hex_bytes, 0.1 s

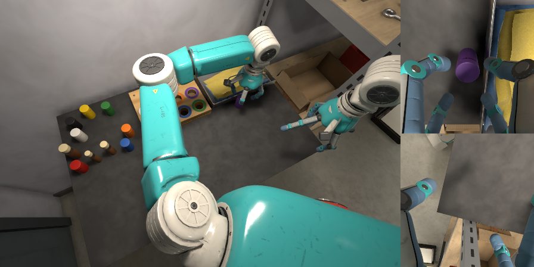R 344 471 222, 0 100 1, 0 -1 100, 92, tips 0 -53 123, 96 0 108, 0 52 123, -96 0 109. L 181 565 411, 2 100 0, -94 2 33, 55, tips 0 34 123, 34 0 123, 0 -34 123, -34 0 123. Base. Camera 642, 3 91 40, 100 -4 0

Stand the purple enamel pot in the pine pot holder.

8008008008008008004468008008008008008008008008008008008008047FF85B8008008008F8800800800800800800800800800800800800800800800
